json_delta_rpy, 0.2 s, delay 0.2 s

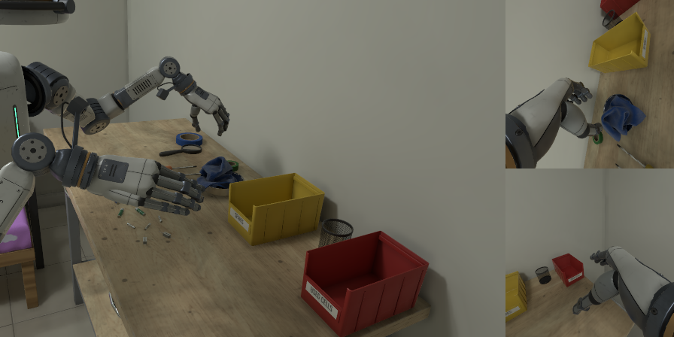R 447 -1 312, 39 65 -65, 92 -21 34, 96, tips 15 -12 123, 21 106 124, 4 106 125, -13 107 122, -28 104 102. L 310 591 227, 4 34 -94, -100 2 -4, 57, tips 15 -11 124, 21 -82 125, 4 -83 125, -13 -84 122, -28 -85 109. Camera 725 -637 665, -19 90 -39, 96 25 9

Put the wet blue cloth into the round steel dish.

{"done": true}
